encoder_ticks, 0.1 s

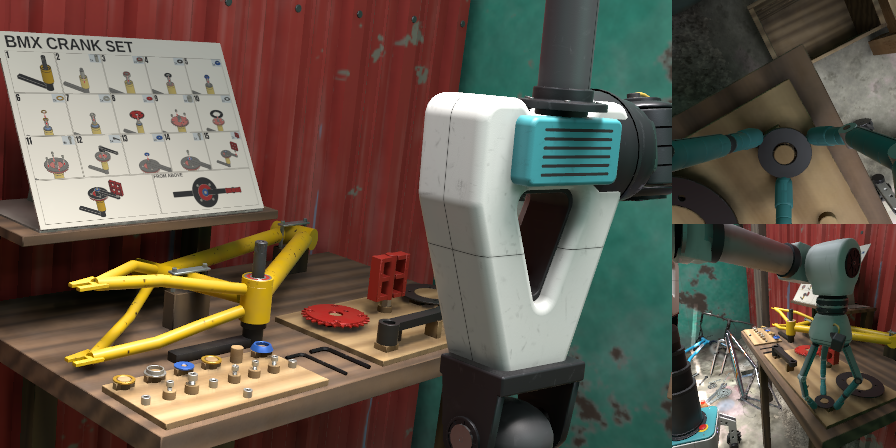R joints 78 81 -84 108 84 -82 -103, 488 -510 25, 0 0 -100, -64 76 0, 43, tips 0 -27 200, 25 14 200, -24 14 200. Torso joints 308. Base. Camera -675 800 531, 76 -61 -22, -60 -79 11
2939,2972,1091,3278,3008,1118,877,43,0,-27,200,25,14,200,-24,14,200,308,0,0,2048

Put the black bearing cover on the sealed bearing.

2944,2973,1096,3282,3011,1109,879,28,0,-26,199,21,12,200,-20,12,199,308,0,0,2048
